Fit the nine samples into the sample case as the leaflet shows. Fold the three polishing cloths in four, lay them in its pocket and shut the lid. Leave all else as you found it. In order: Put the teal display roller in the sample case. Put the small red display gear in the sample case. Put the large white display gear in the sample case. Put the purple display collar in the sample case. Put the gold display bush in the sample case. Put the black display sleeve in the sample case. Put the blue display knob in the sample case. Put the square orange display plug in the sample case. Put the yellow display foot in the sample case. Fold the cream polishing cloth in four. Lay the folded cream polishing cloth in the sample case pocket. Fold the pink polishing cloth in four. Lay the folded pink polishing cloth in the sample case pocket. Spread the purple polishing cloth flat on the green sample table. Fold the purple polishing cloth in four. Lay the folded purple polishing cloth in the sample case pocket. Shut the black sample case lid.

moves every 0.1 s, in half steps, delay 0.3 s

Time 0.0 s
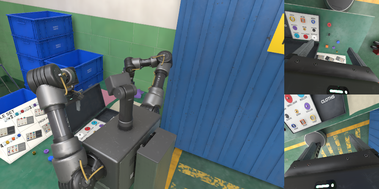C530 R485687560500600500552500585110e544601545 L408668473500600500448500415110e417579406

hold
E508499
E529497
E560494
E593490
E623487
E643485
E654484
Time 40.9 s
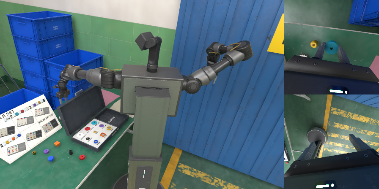C530 R643657597500600500600500502110e661570540 L337743618488599507552500586040e379642569

R500454500e500454500 L500454500e501456502
R500454500e500456500 L502454499e500456500
R500456500e500456500 L502456499e500456500
R500460500e501458502 L499460498e502458503
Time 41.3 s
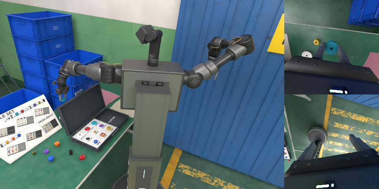C530 R643648597500600499600500502110e661561540 L337734618488599507552500586040e379633570

R502472499e502464503 L500470500e507468505
R502488499e504482502
hold
hold
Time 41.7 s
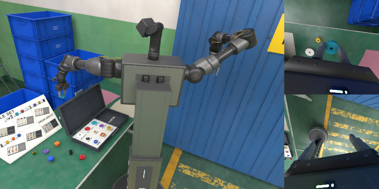C530 R642639597500600499600500502110e662552540 L337725618488599507552500586040e380625570

hold
hold
hold
L523468497500510500500
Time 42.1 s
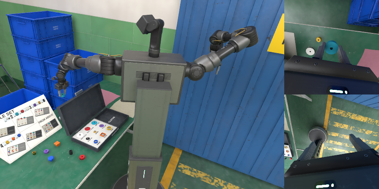C530 R643639597500600499600500502110e662552540 L337725618488599507552500585040e380625570

L549436494500520500500
L563416493500526500500
L565418489499526498500
L564418490499524498500
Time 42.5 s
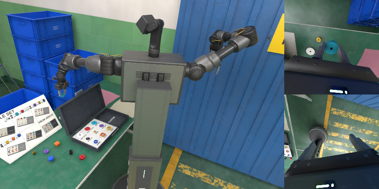C530 R643638597500600499600500502110e662552540 L340721618488599508555500583040e375618565

L562418491499526498500
L563420493499526498500
L562422491499526498500
L565420492499524498500
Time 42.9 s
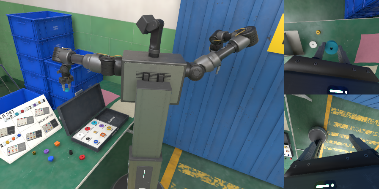C530 R643638597500600499600500502110e662552540 L353705616489599510569500573040e369607554

L564424490499526498500e495468481
L574444490499530498500
L585470491499534498500
L591486492499538498500
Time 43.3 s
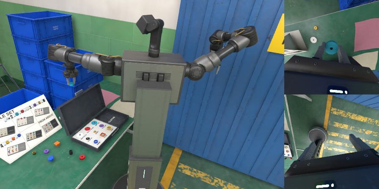C530 R643638597500600499600500502110e662552540 L365689614491599511580500560040e367601548

L591488492500538500500
L589488490500538500500
L591488489499538498500
L591488489499538498500e511486527
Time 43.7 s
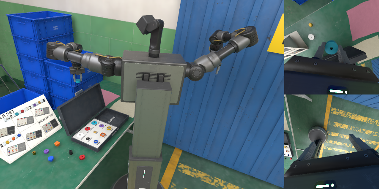C530 R643638597500600499600500502110e662552540 L381683612494599513592500539040e367599548

L592490488499538498500e514482530
R500500500 L593502479499536498500
L594516471499534498500
L594522464500532500500
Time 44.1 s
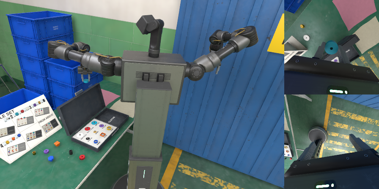C530 R643638597500600499600500502110e662551540 L399680610498599514599500513040e369596553

L594524461500532500500
L595524462499534498500
L588528463499532498500
L555542454499524498500e517518530
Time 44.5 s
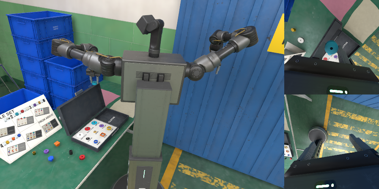C530 R643638597500600499600500502110e662552540 L418683604501599514599501490040e373597561

L518556445500516500500
L494566438502512499500
L487568436502512499500
L487568436499512498500
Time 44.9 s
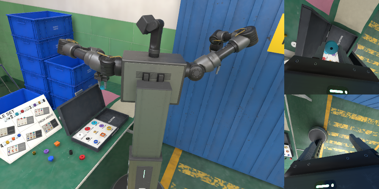C530 R643638597500600499600501502110e662552540 L433690596503599513595501470040e377601568

L491568438500512500500
L494568441500510500500
L493568439500510500500
L481572441
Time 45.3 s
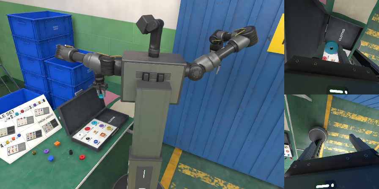C530 R642638597500600500600500502110e662552540 L431704583505599512593500462040e373611562

L468580441e476538432
L459586443e475532428
L460582447e481524438
L474550467
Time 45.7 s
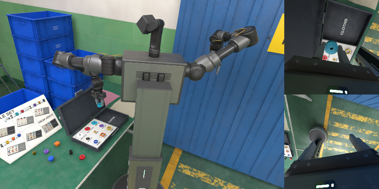C530 R643638597499600499600501502110e662552540 L428719571505599512590500457040e369620552

L490520487
hold
L501498502
hold
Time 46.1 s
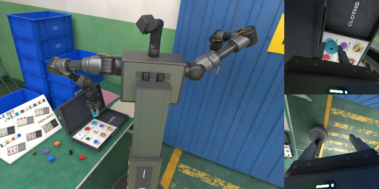C530 R642638597500600500600500502110e662552540 L422732562505599512590500457040e367624543

L496512498
L493538495
L493558491502500499500
L493562491e508538494
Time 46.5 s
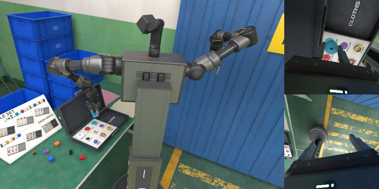C530 R643638597500600499600500502110e662552540 L422732563506599512590500457040e367624543

L492548493e507532492
L495524497
L499506498
hold
